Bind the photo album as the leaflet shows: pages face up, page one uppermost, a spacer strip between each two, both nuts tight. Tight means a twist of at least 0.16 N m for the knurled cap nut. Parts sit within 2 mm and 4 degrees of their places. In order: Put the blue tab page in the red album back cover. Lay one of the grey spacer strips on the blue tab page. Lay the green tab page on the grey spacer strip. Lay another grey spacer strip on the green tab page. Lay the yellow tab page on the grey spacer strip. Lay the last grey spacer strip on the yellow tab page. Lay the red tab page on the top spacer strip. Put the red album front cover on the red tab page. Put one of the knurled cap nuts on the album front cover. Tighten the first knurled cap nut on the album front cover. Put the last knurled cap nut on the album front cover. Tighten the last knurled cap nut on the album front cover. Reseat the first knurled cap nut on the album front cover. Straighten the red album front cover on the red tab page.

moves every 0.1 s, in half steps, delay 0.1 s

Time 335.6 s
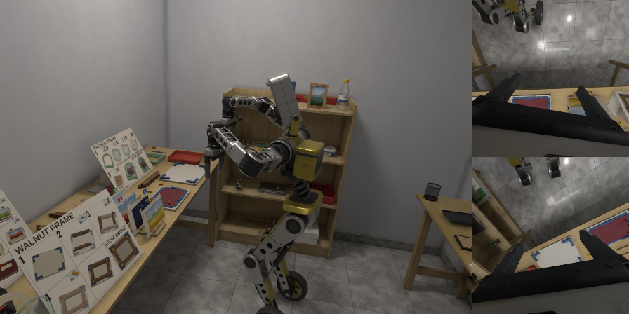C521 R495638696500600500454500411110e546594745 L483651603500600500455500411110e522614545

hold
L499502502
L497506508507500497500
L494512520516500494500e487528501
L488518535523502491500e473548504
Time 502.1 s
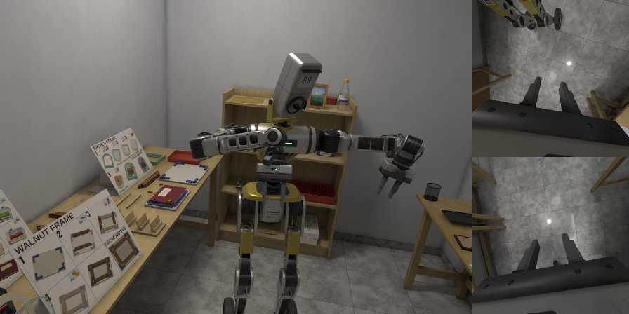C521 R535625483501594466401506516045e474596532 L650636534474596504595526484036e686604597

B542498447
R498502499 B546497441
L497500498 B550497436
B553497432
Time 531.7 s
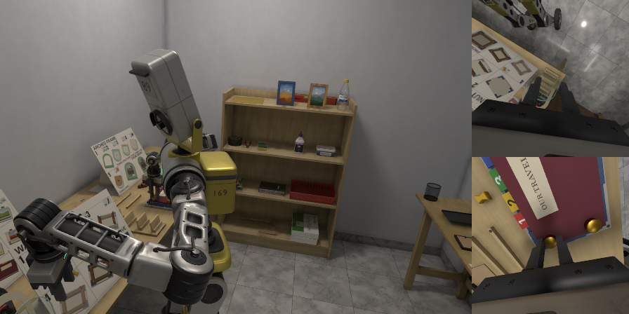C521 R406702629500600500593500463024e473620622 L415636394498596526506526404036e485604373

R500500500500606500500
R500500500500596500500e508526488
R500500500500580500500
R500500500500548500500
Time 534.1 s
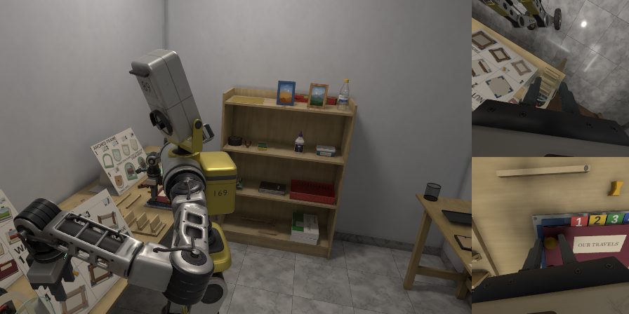C521 R406702629501600500491500600032e467610626 L415636394498596526506526404036e485604373

R500500500499392502500e493486503
R500502500500392500500e493486503
R500500500500392500500e493488503
R500500500498392499500e492492502
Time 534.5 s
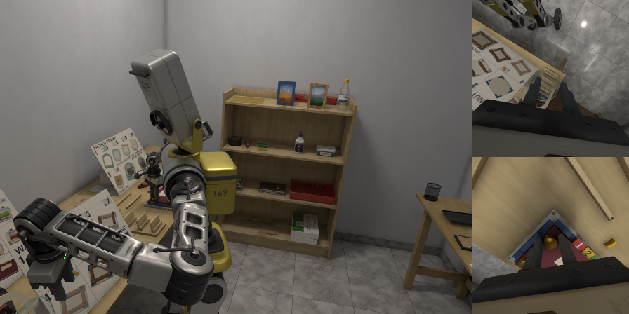C521 R406702629500600500428500569032e466607626 L415636394498596526506526404036e484604373

R500500500500392500500
R500500500500390500500e493490503
R500500500500390500500
R500500500500392500500e494492501
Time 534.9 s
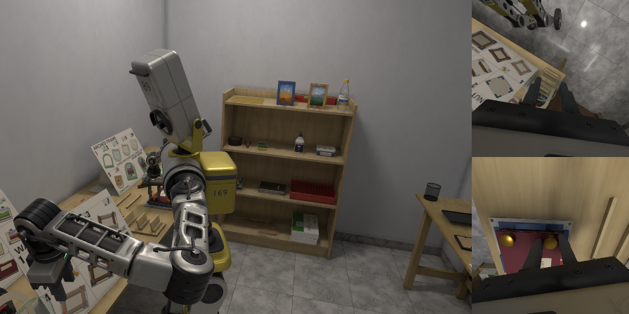C521 R406702629500600500400500492032e464605627 L415636394498596526506526404036e485604373

R500500500500394500500
R500500500500404500500e494494501
R500500500501420498500
R500500500500452500500
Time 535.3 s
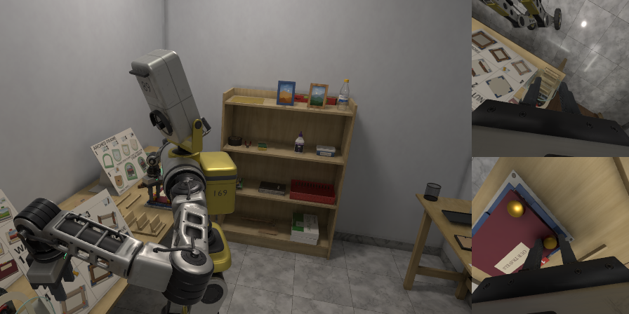C521 R406702629500600500435500424032e463603627 L415636394498596526506526404036e484604373

R500500500
hold
hold
hold
R500500500501534498469e500508500
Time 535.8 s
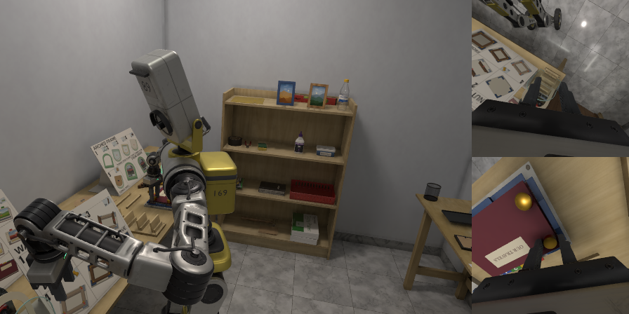C521 R406702629500600500453500412032e463602627 L415636394498596526506526404036e484604373

R500500500501572498500
R500500500500592500500e510510499
R500500500500602500500
R500500500500608500500e507508500
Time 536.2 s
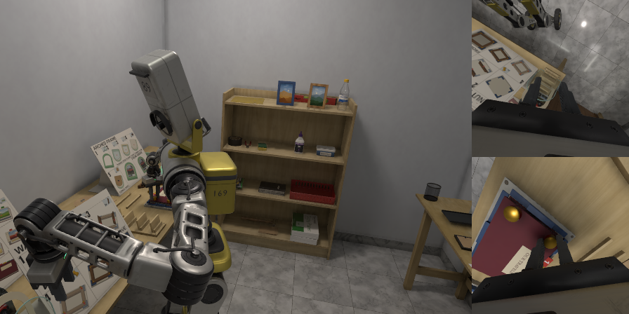C521 R406702629501600500419501441024e464604627 L415636394498596526506526404036e484604373

R500500500502608501500
R500500500502608501500e512510496
R500500500500608500500
R500500500499608502500e509512497
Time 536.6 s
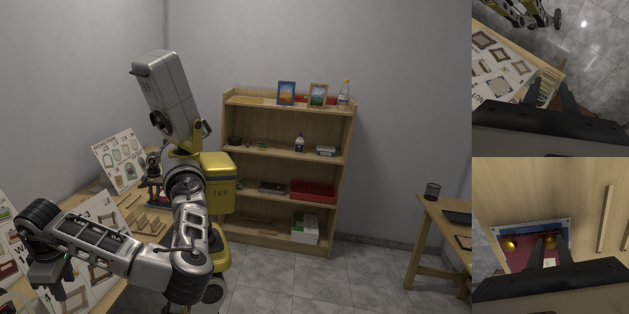C521 R406702629501600501402501520024e465605626 L415636394498596526506526404036e484604373

R500500500502608501500
R500500500502608501500e509514497
R500500500502608501500
R500500500502610501500e512514496
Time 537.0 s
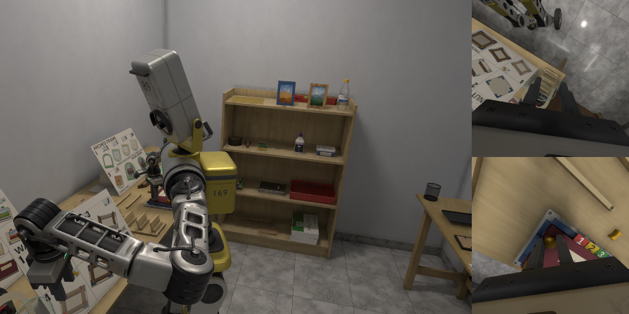C521 R406702629501600500448500586024e466608626 L415636394498596526506526404036e485604373

R500500500500608500500
R500500500500608500500e511518495
R500500500502608501500
R500500500502608501500e511516495
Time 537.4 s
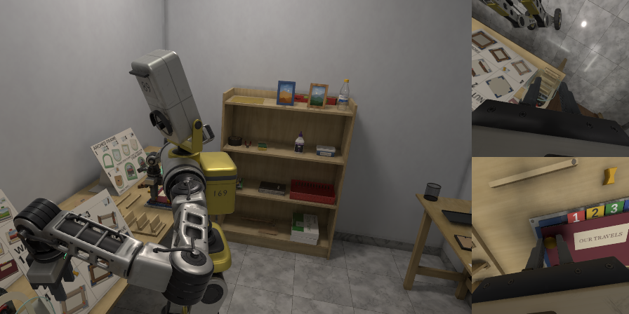C521 R406702629501600500528500596024e468611625 L415636394498596526506526404036e484604373

R500500500500608500500
R500500500500608500500e509522494
R500500500500610500500
R500500500500610500500e507524493
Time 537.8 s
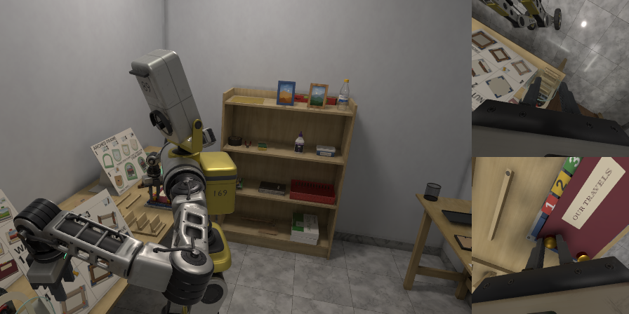C521 R406702629500600500590500544024e471615624 L415636394498596526506526404036e484604373

R500500500500608500500
R500500500500608500500e510522492
R500500500500608500500
R500500500500608500500e509528489
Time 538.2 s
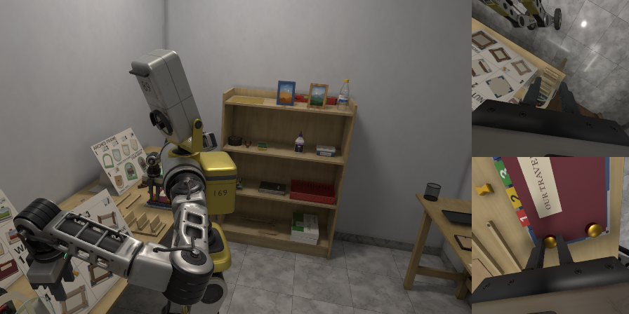C521 R406702629500600500593500463024e473620622 L415636394498596526506526404036e484604373

R500500500500606500500
R500500500500596500500e508526488
R500500500502580501500
R500500500500548500500
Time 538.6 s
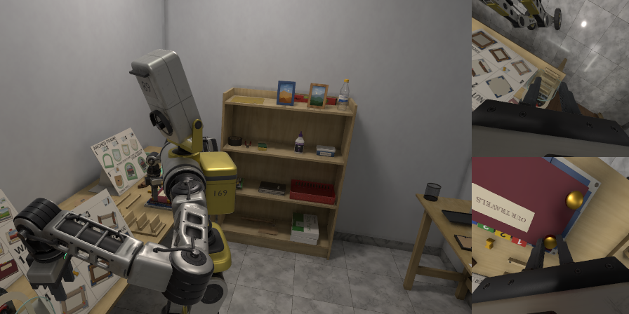C521 R406702629500600500546500411024e474625620 L415636394498596526506526404036e484604373

R500500500500516500500
hold
hold
R500500500500466500510e498494503
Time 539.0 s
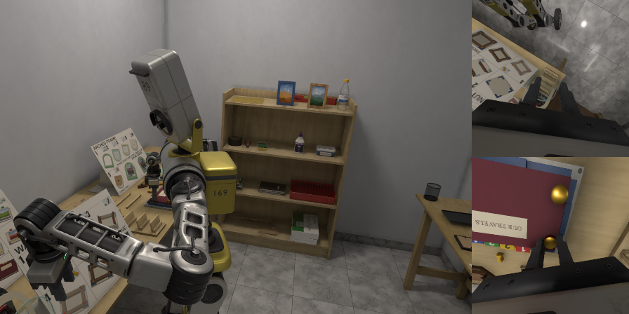C521 R406702629500600500518500402024e475627620 L415636394498596526506526404036e485604373

R500500500500430500507
R500500500500408500500e493476510
R500500500500396500500
R500500500500392500500e492476509
